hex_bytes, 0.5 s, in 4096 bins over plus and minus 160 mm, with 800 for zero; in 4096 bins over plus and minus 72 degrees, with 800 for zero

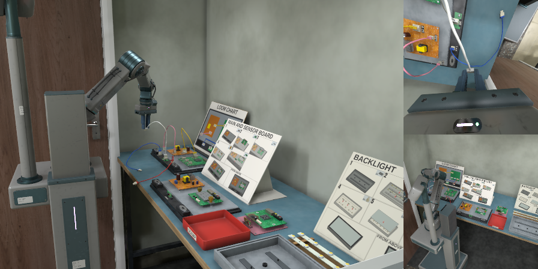R -305 424 1992, -6 100 1, -74 -3 -68, 16. Base. Camera 1431, 0 23 97, 100 0 0

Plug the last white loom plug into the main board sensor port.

AEA6FC5A98387E9C83FFF800800800
